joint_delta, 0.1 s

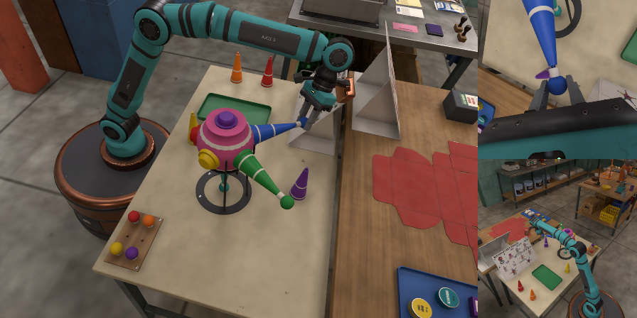R joints 37 23 70 -19 96 -37, 646 -534 256, -33 -17 -93, -2 99 -17, 34. Base. Camera 179 -1126 928, 25 59 -77, 94 -33 6

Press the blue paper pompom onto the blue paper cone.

R504493511500495498466
